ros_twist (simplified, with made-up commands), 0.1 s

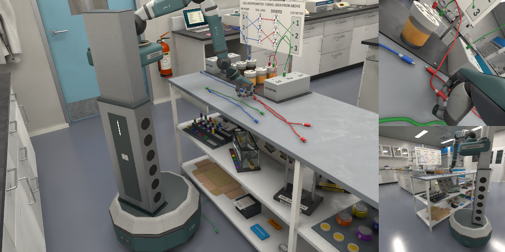R 382 -433 809, -6 -6 -100, 67 -74 0, 3, tips 18 33 106, 18 59 107, 7 44 68. Base. Camera -1040 -1136 1437, 71 55 -44, 58 -81 -8

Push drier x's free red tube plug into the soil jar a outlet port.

twist: {linear: {x: -0.001, y: 0.000, z: -0.025}, angular: {x: -0.40, y: 0.35, z: 0.72}}
gripper: {position: 0.002}
thumb: {thumb_x: 0.000, thumb_y: 0.000, thumb_z: 0.000}
index: {index_x: 0.000, index_y: 0.000, index_z: 0.000}
middle: {middle_x: 0.000, middle_y: 0.000, middle_z: 0.000}
cmd_vel: {linear: {x: 0.000, y: 0.000}, angular: {z: 0.00}}
